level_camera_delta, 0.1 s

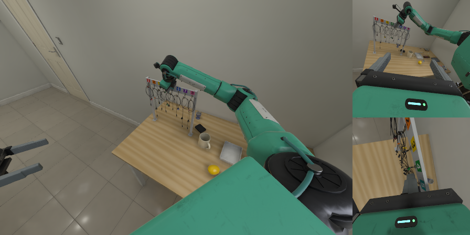R -53 396 664, -10 89 44, 53 -33 79, 0. L -402 316 174, 79 15 59, 61 -18 -77, 110. Base. Head -29 44. Camera 781, 0 69 72, 100 0 0

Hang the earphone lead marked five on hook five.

R500503500500500500509 L500500500500500500500 B500500500
